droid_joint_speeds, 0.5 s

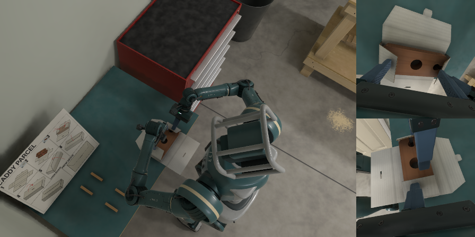R joints 42 43 -58 111 -98 70 -45, 382 -68 68, -8 58 -81, 99 14 1, 0. L joints 47 22 -56 108 -120 102 77, 394 33 86, -3 -22 -98, 15 -97 21, 110. Torso joints 403. Base. Camera 72 446 1491, 21 -36 -91, -76 -64 8

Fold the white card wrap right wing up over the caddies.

[-0.07, -0.01, 0.00, -0.05, 0.01, -0.09, -0.09, 1.00, 0.30, -0.17, -0.46, -0.43, 0.17, -0.02, 0.09, 0.00, 0.000, 0.000, 0.000, 0.000]
